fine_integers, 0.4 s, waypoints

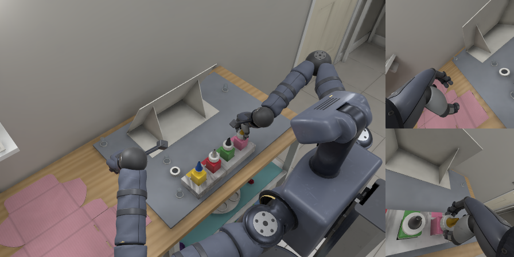R 432 -148 985, 0 1 -100, 89 -45 0, 33, tips 10 22 124, 24 68 125, 6 71 125, -10 43 56, -22 42 51. L 494 349 1113, 1 0 -100, -100 10 -1, 48, tips 15 -15 125, 24 -78 126, 6 -78 125, -10 -41 66, -21 -39 59. Base. Camera -85 600 1985, 50 -45 -74, -67 -74 1
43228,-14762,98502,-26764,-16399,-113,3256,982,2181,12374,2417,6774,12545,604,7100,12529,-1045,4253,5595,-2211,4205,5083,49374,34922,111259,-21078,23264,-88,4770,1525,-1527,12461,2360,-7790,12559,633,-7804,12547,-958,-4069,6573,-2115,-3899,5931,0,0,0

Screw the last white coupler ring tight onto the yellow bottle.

43110,-14739,98568,-29203,-11657,8,1614,2137,4995,11591,2175,5367,12146,612,5460,11937,-1069,4277,5578,-2172,4205,5067,49340,34849,111325,-21072,23267,-97,4748,1508,-1513,12463,2362,-7771,12557,641,-7857,12556,-961,-4075,6576,-2093,-3893,5932,-1,-1,-1
